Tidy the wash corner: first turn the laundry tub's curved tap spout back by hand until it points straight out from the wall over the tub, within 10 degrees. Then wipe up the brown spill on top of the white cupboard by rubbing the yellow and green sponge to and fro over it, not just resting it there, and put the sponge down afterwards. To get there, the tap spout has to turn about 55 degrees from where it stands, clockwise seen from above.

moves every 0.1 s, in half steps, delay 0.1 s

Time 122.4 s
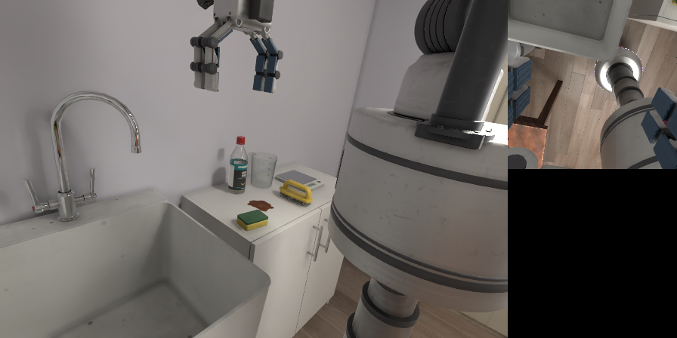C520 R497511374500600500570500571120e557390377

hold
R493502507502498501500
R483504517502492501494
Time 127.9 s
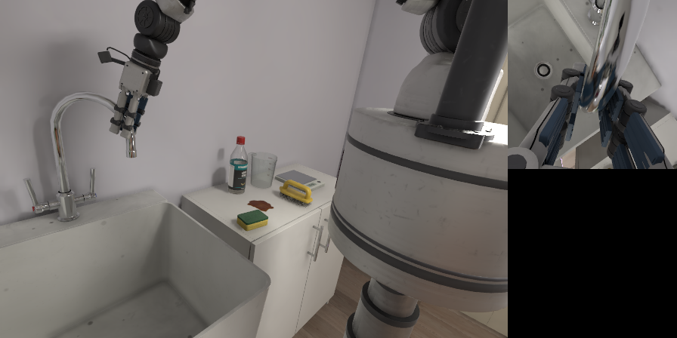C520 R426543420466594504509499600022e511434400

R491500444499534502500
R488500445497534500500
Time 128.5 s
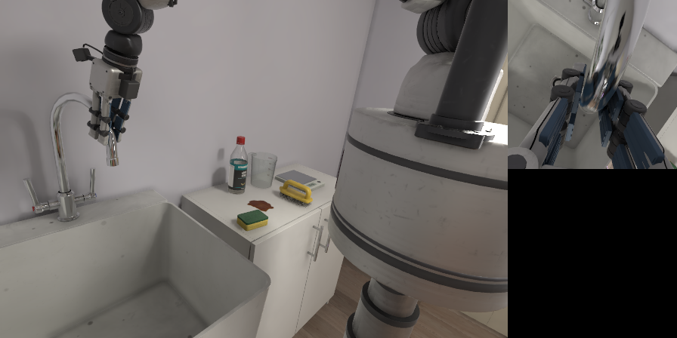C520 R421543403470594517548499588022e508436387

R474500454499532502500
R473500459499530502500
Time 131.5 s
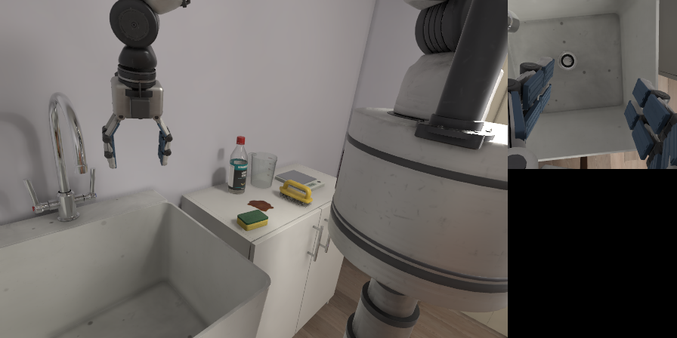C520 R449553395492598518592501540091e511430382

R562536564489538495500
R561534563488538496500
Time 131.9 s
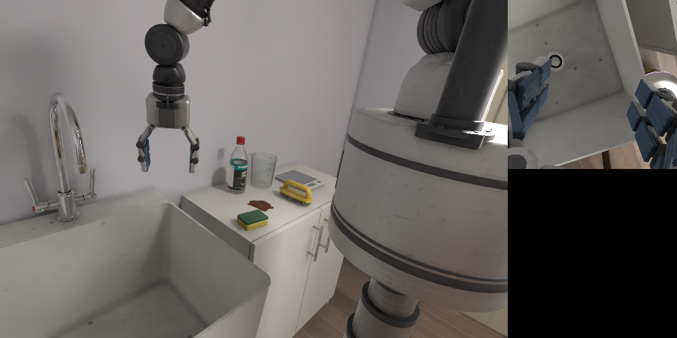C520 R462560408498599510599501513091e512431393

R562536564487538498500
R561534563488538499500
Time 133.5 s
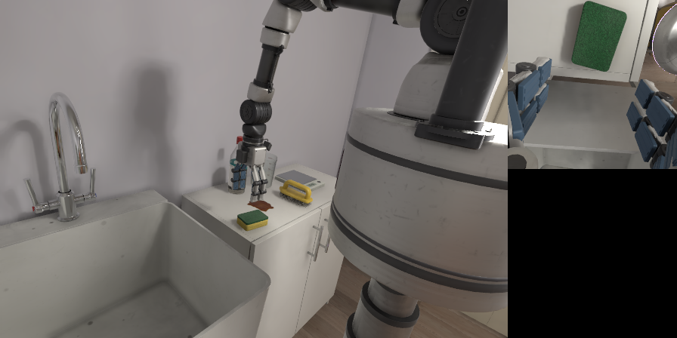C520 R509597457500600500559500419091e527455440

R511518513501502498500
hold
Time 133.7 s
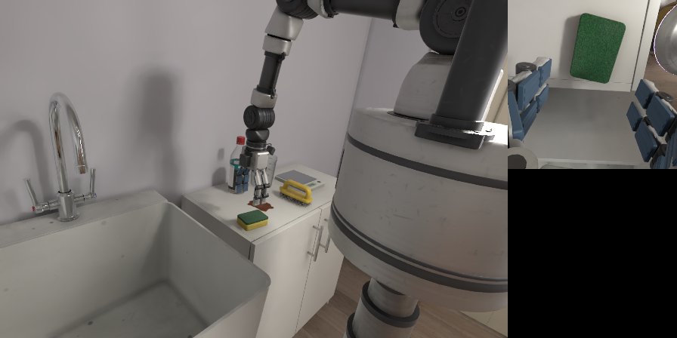C520 R511600458500600500558500419091e527457441

hold
hold
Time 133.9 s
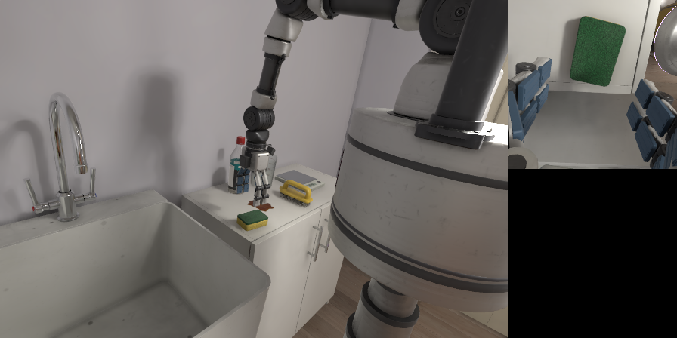C520 R511600458500600500558500418091e527457441

R505512503
R510530507500500500495
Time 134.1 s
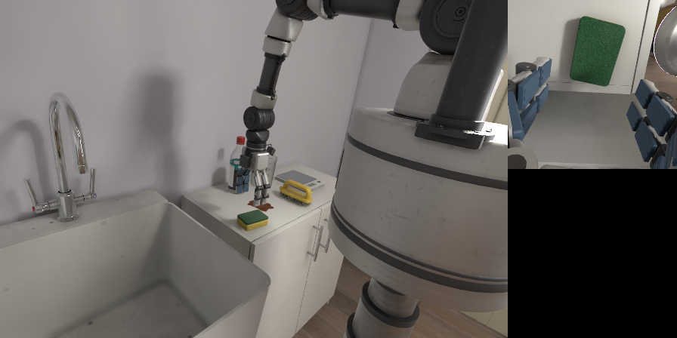C520 R511600459500600500558500419091e527457441

R518552513
R520564514500500500490
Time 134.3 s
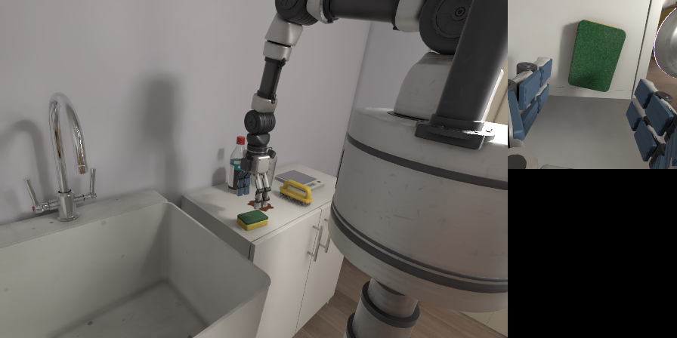C520 R513605460500600500558500419086e528462443

R516572512
R508568506502500501495
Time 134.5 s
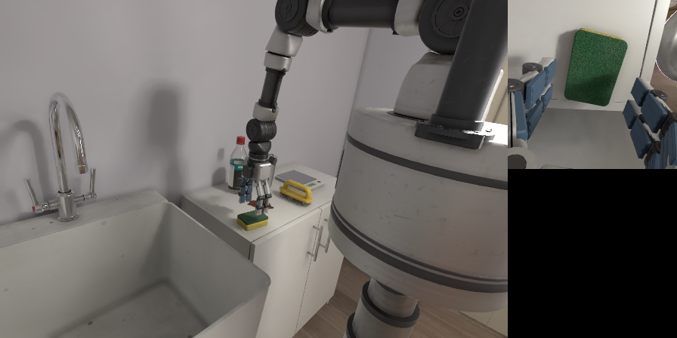C520 R515612461500600500558499419080e529469445

R503554502
R500536500
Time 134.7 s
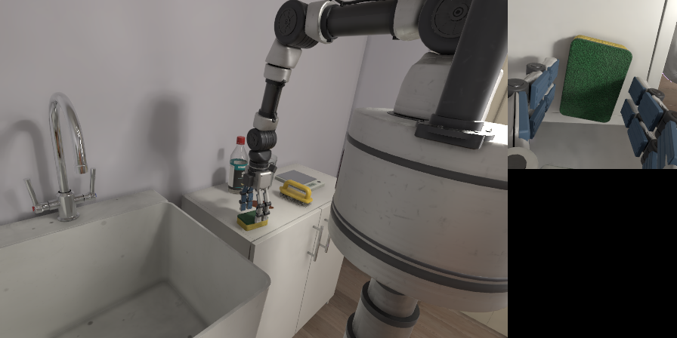C520 R515619461500600500558500419078e529475445

R500518500
R500508500
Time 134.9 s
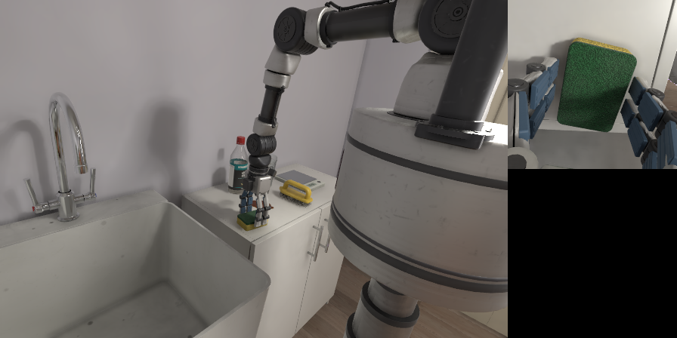C520 R515621461500600500558500419078e529478445

hold
R500500500500500500468
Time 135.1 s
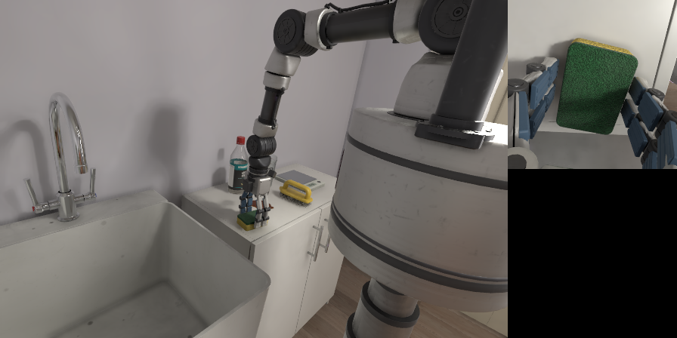C520 R515621461500600500558500419078e529478445

hold
hold
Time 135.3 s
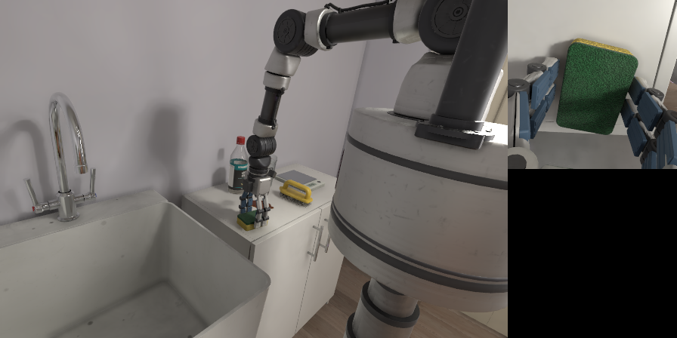C520 R515621461500600500558500419071e529478445

hold
hold
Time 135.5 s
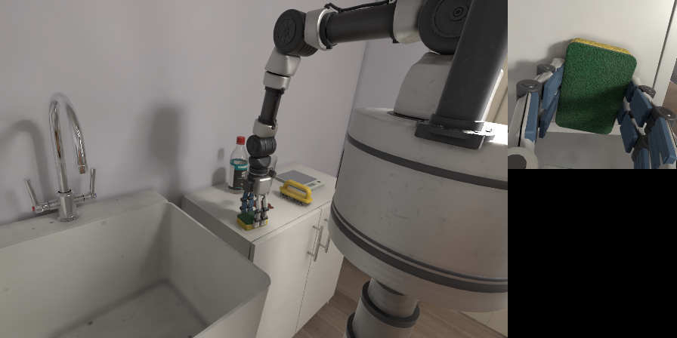C520 R515621461500600500558500419056e529478445

hold
hold
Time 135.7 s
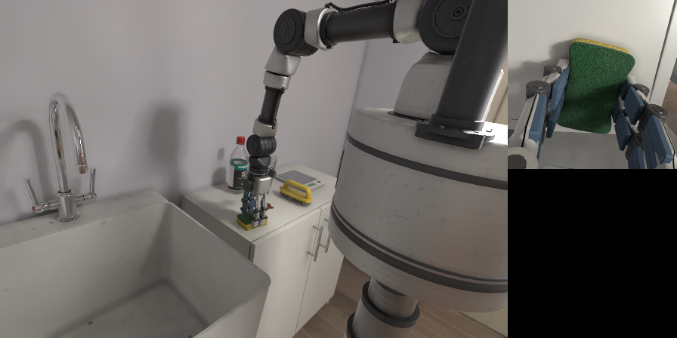C520 R515621461500600500558500419050e529477445

hold
hold
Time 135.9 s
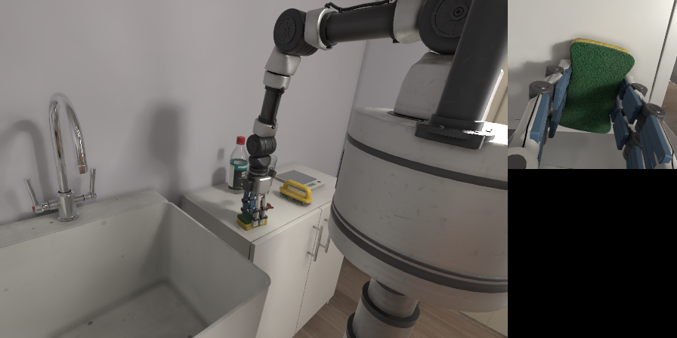C520 R515621461500600500558500419049e529477445

R500502500500500500496
hold
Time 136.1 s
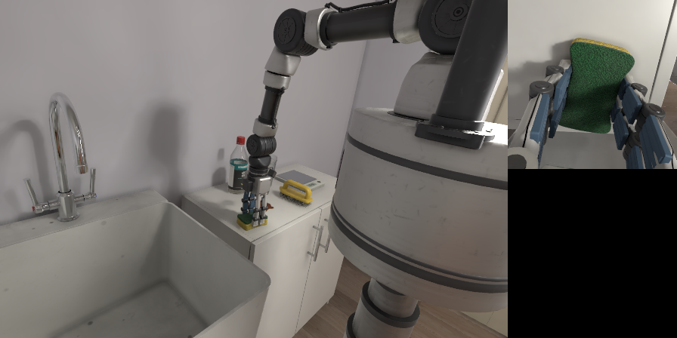C520 R515621461500600500558500419049e529477445

hold
hold
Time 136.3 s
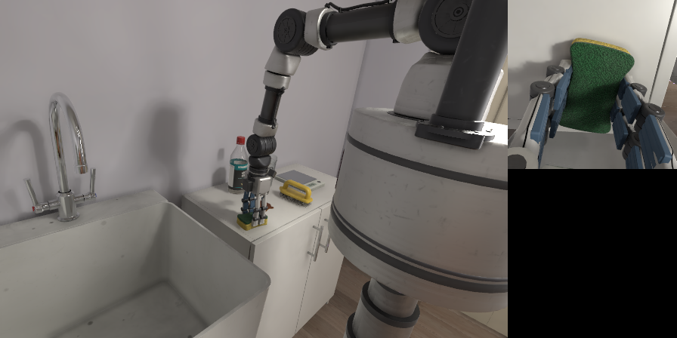C520 R515621461500600500558500419048e529477445

hold
hold
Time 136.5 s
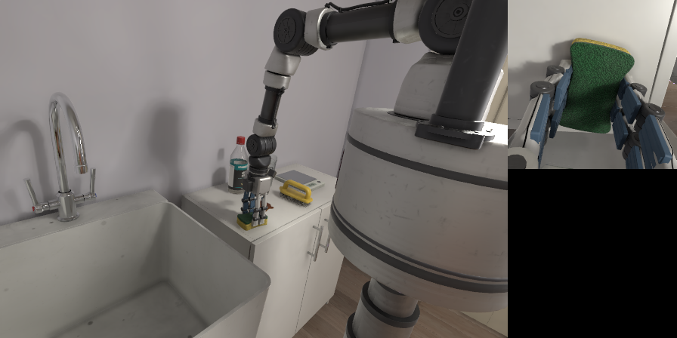C520 R515621461500600500558500419048e529477445

R500486500
R501470506
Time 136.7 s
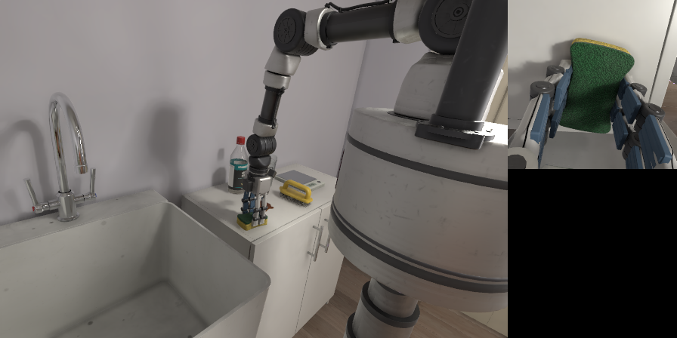C520 R515620461500600500558500419048e529477445

R498460530
R498464558
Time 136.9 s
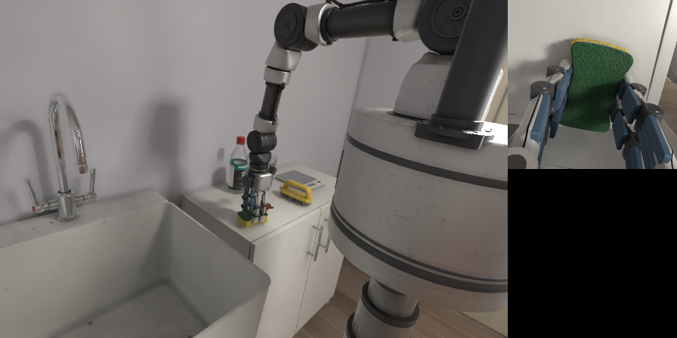C520 R515616463500600500558500419048e530473446

R496480578
R496498581
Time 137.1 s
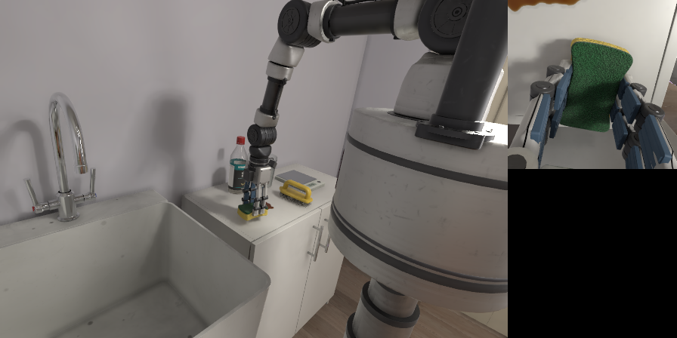C520 R514613474500600500558500419048e533472448

R498512562
R498518538
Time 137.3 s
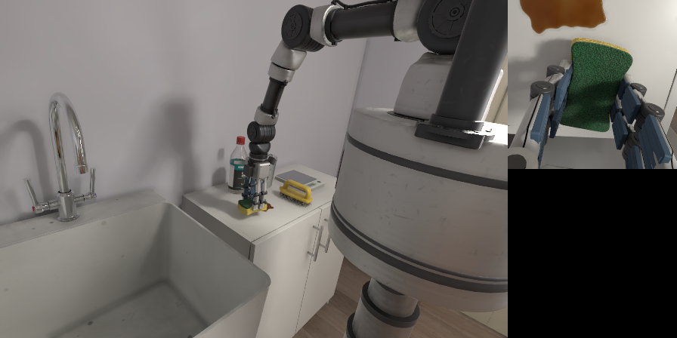C520 R514614479500600500558500419048e535476450

R498514516
hold
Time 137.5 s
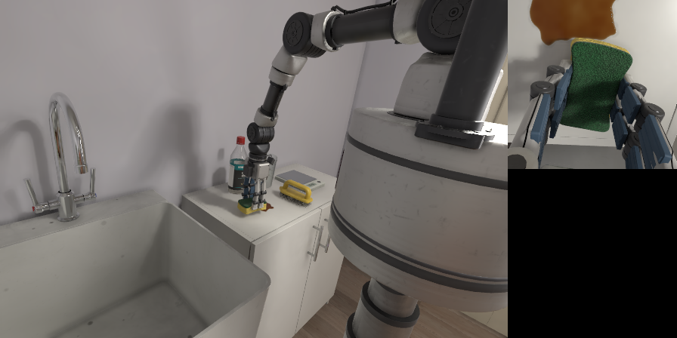C520 R514616481500600500558500419048e536479450

hold
hold
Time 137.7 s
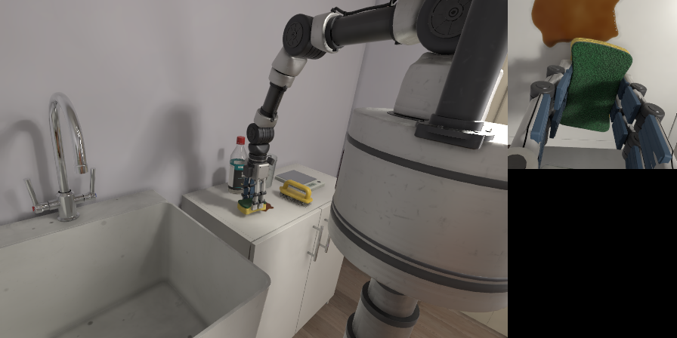C520 R514616481500600500558500418048e536479450

R500522500
R503542502
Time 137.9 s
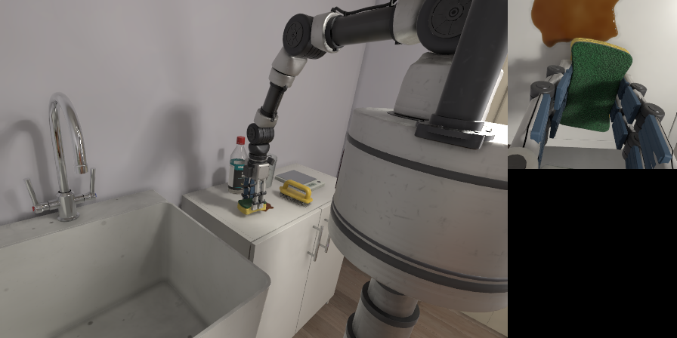C520 R514617481500600500558500419048e536480450

R524538515
R547514534
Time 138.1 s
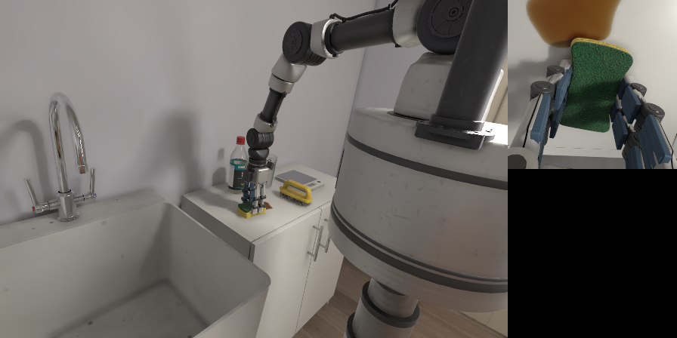C520 R515621482500600500558500419048e537484451

R571504548
R581506555
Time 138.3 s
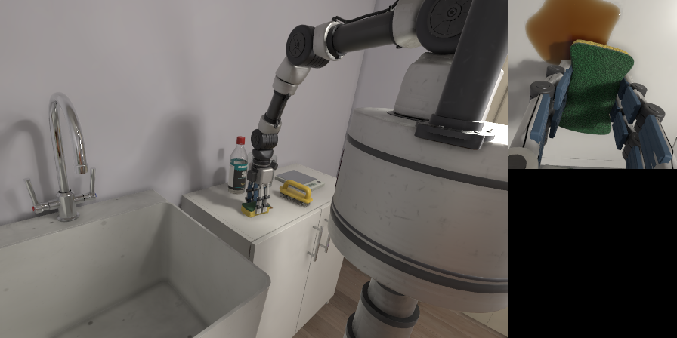C520 R522621486500600500558501419048e542484454

R578504553
R561504541
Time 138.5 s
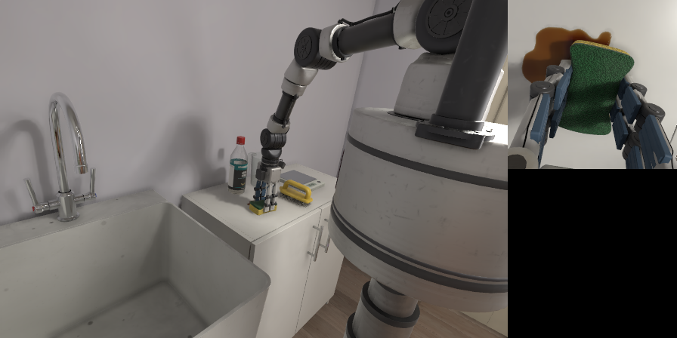C520 R531621493499600500558501419048e548485457

R516504516
R463504493
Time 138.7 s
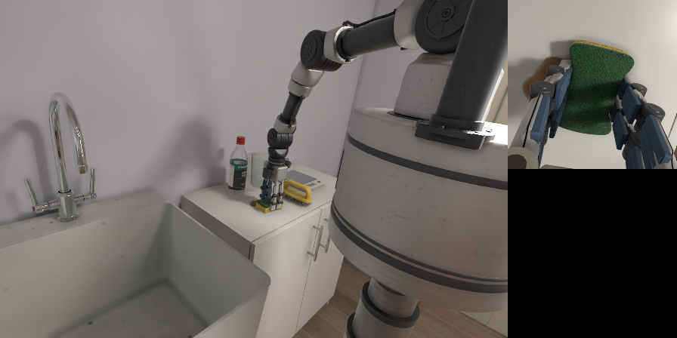C520 R532621494500600500558500418048e550485458

R421504476
R404504469
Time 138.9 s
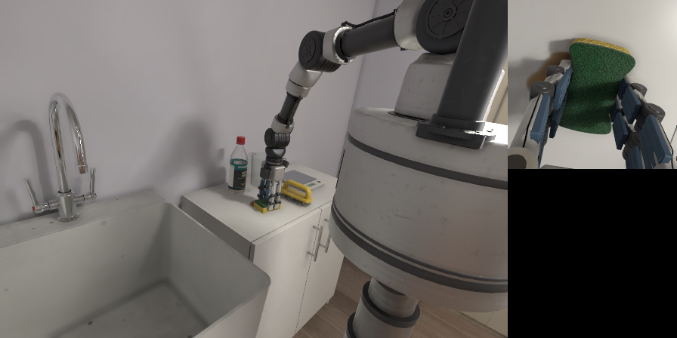C520 R526621492500600500558500418048e545486455

R412504469
R430504477
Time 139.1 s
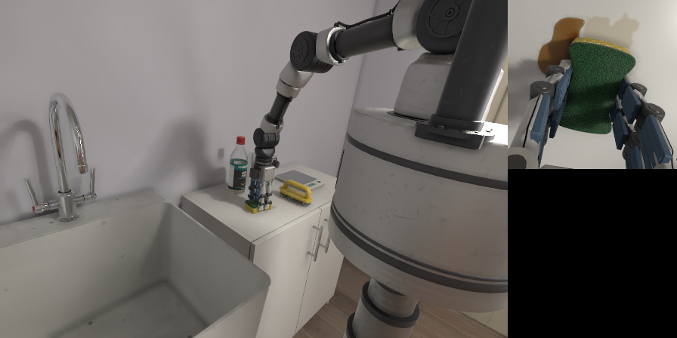C520 R516621489501600501558500418048e540488452

R476504503
R522502531
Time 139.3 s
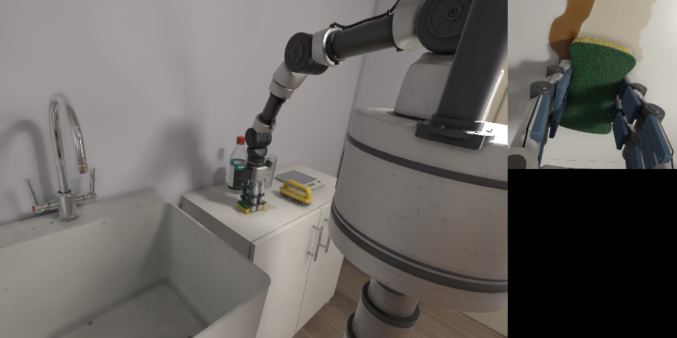C520 R513621489501600501558500419048e538489451

R559502555
R577504565
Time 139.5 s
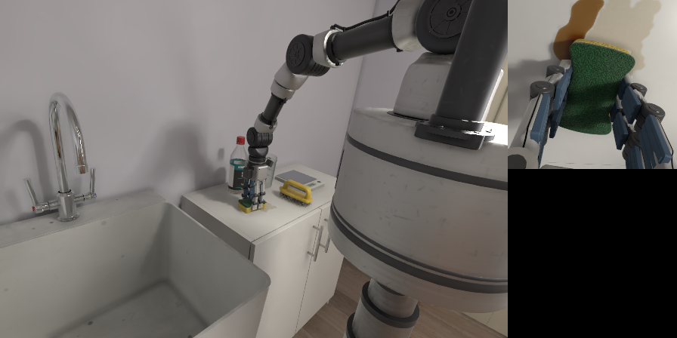C520 R520621495500600500558500419048e543490453

R573504559
R557504548
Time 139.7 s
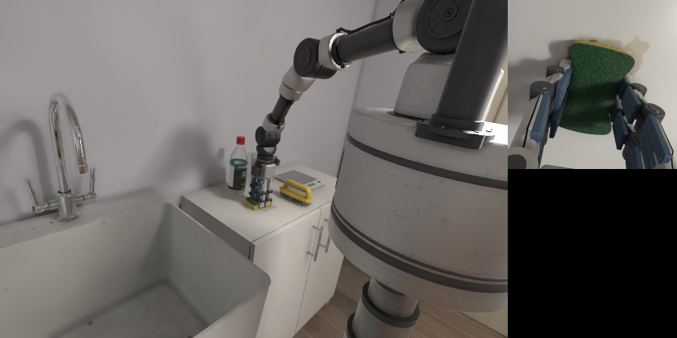C520 R525621500499600500558500419048e548492456

R511504523
R463504496
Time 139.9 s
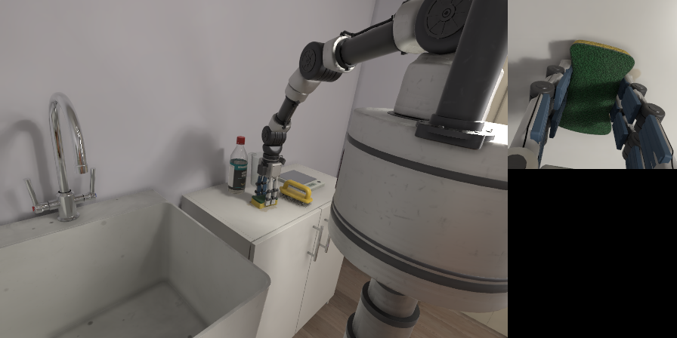C520 R528621503499600500558500418048e550493457

R423504477
R404504469
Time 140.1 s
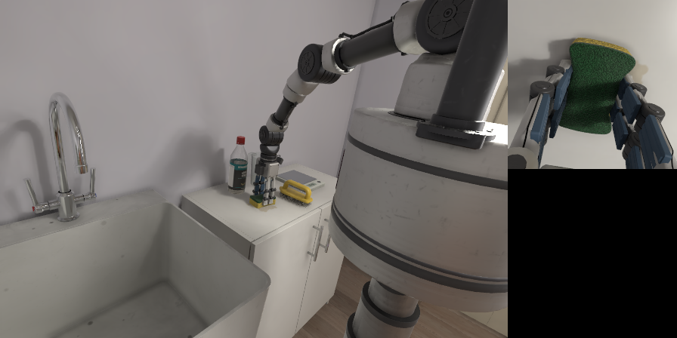C520 R521621501500600500558500418048e546495454

R407504468
R429504476
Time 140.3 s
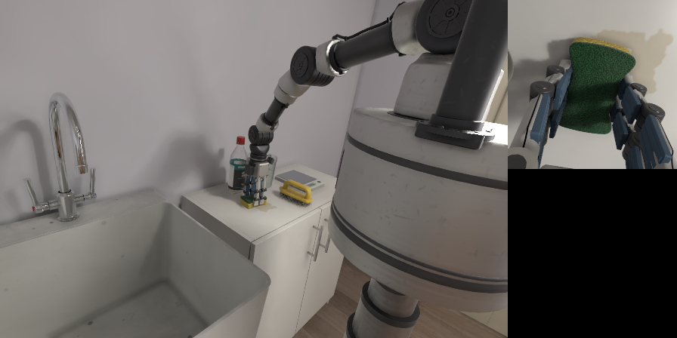C520 R512621498501600501558500418048e542497450

R480504498
R530504519
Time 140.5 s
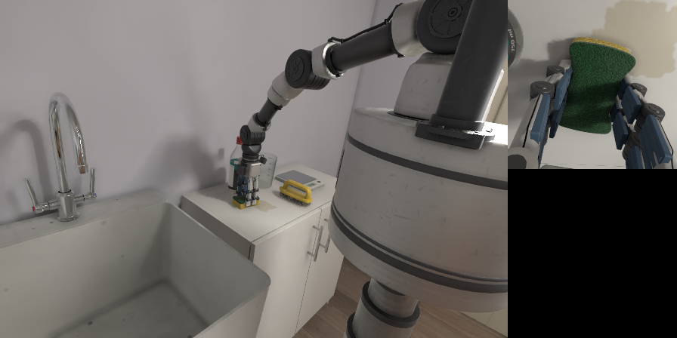C520 R508621497501600501558500419048e540499449

R568502539
R587504547
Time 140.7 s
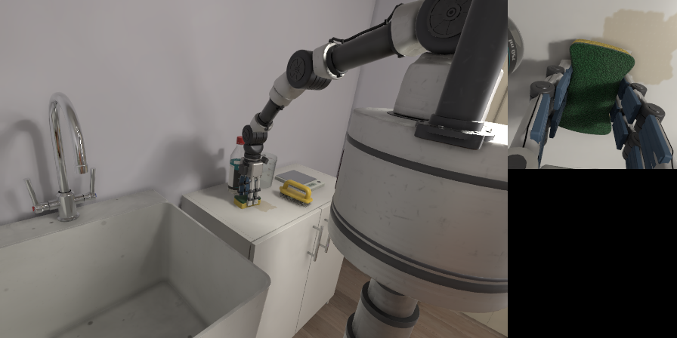C520 R514621501500600501558501419048e544498452

R584504545
R566504535
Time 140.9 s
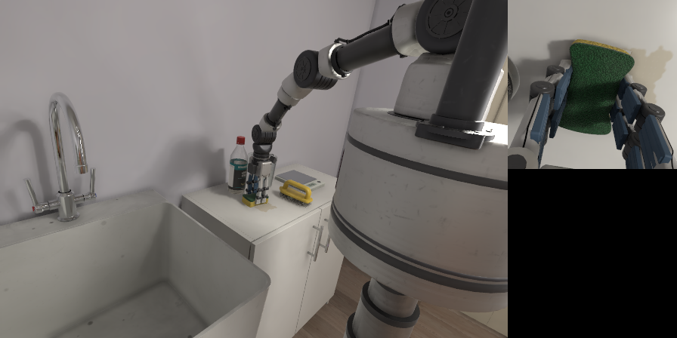C520 R522621505499600500558501419048e549498454

R520504507
R472504477
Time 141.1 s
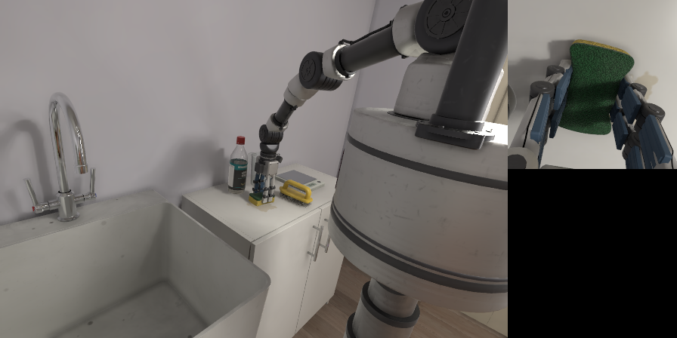C520 R525621507499600500558501418048e551498455

R434504455
R417504448
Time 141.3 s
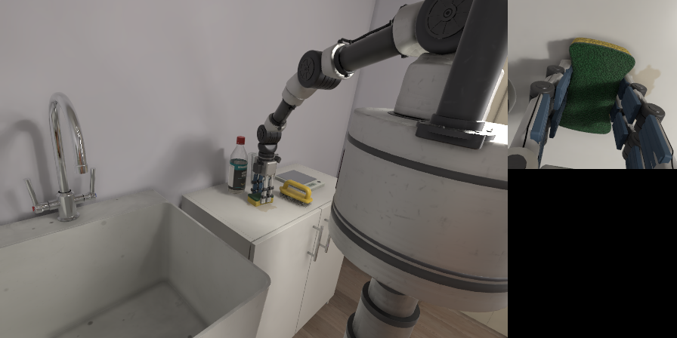C520 R517621502500600501558501418048e547497453

R421504449
R434500455
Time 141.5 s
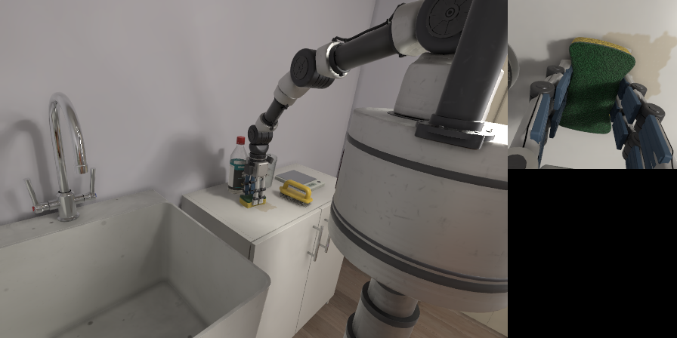C520 R511621499500600501558500418048e542497450

R463476459
R490450459
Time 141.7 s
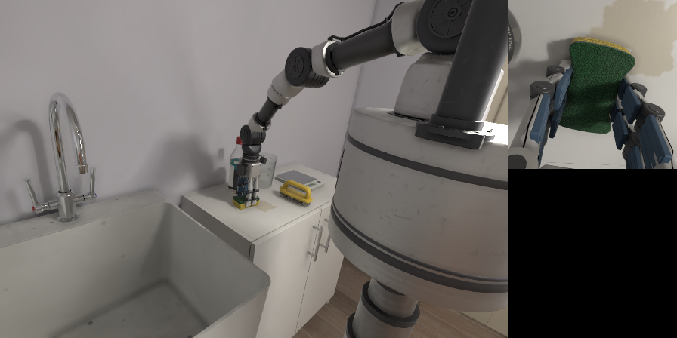C520 R507620494500600501558500419048e538494449

R512450445
R523472423
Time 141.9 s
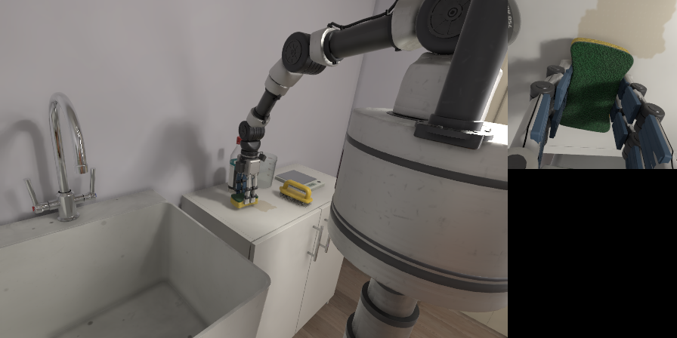C520 R508614490500600501558501419048e536483450

R525494407
R523502406
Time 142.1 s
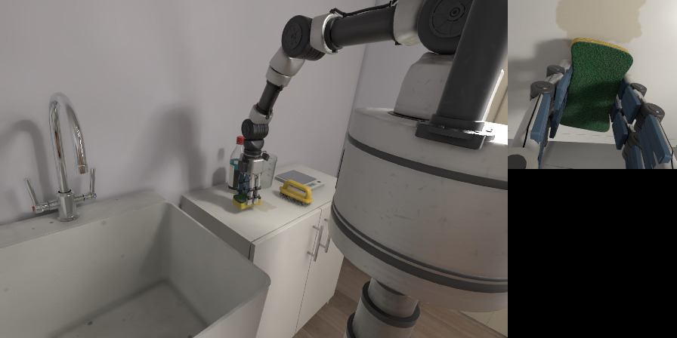C520 R510613480500600501558501419048e534477449

R524506411
R522506420
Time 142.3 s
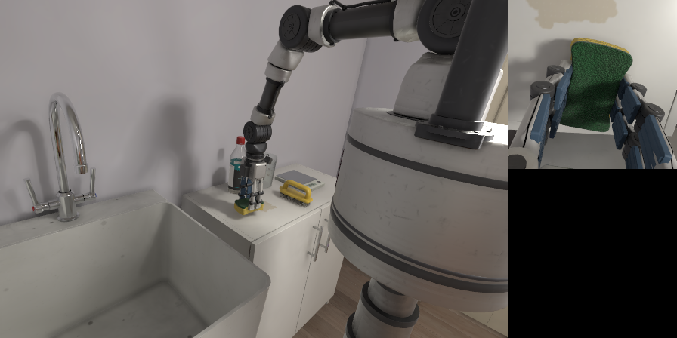C520 R512614471500600501558501419048e532473447

R516504440
R510504458
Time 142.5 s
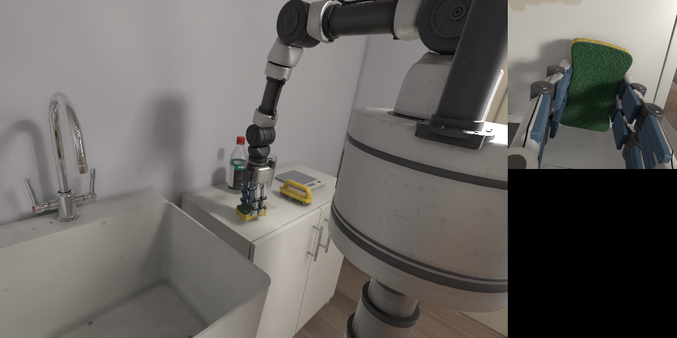C520 R514614464500600501558501419048e530472446

R506502482
R502500494
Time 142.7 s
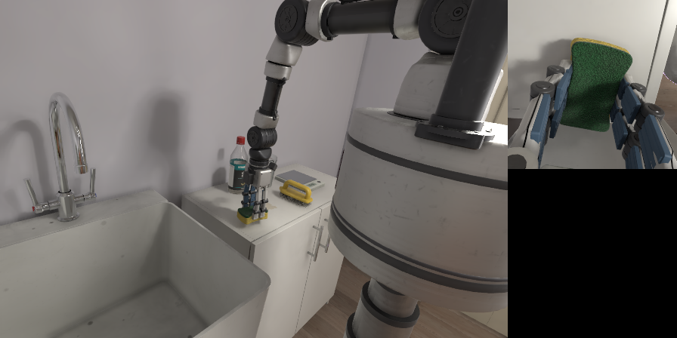C520 R515615461500600501558501419048e529471445

hold
hold
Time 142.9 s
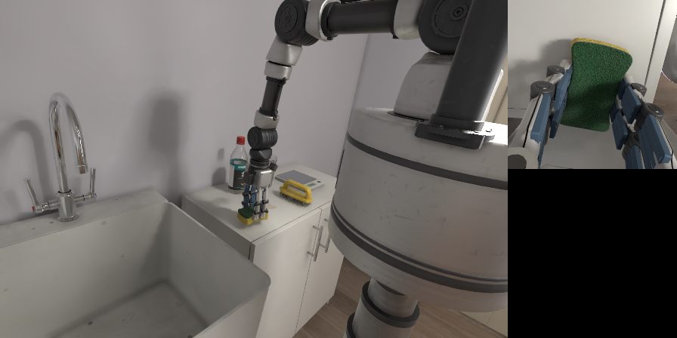C520 R515615461500600501558500418048e529471445

hold
R500514500
